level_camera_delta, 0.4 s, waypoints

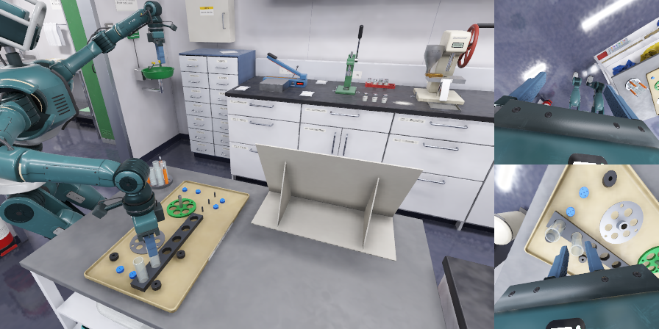R -250 510 496, 0 100 0, -47 0 88, 31. L -415 188 1381, 0 100 0, 38 0 -92, 110. Base. Camera 592, -1 49 87, 100 2 0

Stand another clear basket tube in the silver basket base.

R500509501500500500500 L500500500 B500500500
